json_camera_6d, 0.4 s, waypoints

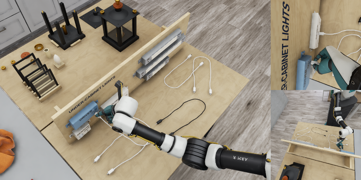R -166 111 1023, -89 25 37, 41 11 91, 0, tips 11 39 123, 15 60 126, 7 45 63, -10 43 56, -22 42 51. Base. Camera 1058, 0 -57 -82
{"arm": {"position": [-0.166, 0.111, 1.023], "rotation": [-0.189, -0.962, 0.197, 0.407, 0.105, 0.907], "gripper": 0.000, "thumb": [0.011, 0.039, 0.123], "index": [0.015, 0.060, 0.126], "middle": [0.007, 0.045, 0.063], "ring": [-0.010, 0.043, 0.056], "little": [-0.022, 0.042, 0.051]}, "base": [0.000, 0.000, 0.000]}

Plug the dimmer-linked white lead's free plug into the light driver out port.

{"arm": {"position": [-0.175, 0.106, 1.019], "rotation": [-0.186, -0.964, 0.189, 0.396, 0.102, 0.913], "gripper": 0.000, "thumb": [0.019, 0.066, 0.111], "index": [0.022, 0.029, 0.111], "middle": [0.007, 0.045, 0.063], "ring": [-0.010, 0.043, 0.056], "little": [-0.022, 0.042, 0.051]}, "base": [0.000, 0.000, 0.000]}
